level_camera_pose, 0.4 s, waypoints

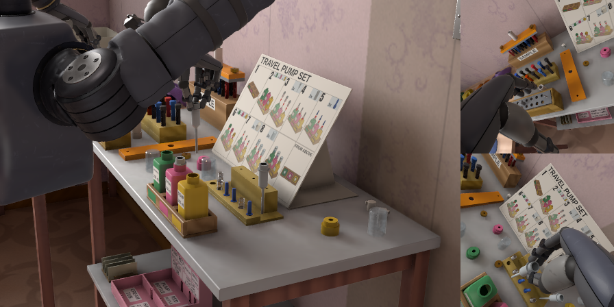R -68 375 1355, 2 100 3, 59 -3 81, 12, tips 15 32 124, 24 58 126, 6 60 126, -10 41 58, -22 41 53. L -361 333 1592, 0 100 0, -73 0 -68, 96, tips 15 12 123, 21 -106 124, 4 -106 125, -13 -107 122, -28 -104 102. Base. Camera 1413, 0 34 94, 100 -1 0
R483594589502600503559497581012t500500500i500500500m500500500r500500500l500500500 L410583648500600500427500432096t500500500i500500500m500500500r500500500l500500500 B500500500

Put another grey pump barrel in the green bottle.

R468589585501600502559497581000t501508498i499496499m500496498r500501499
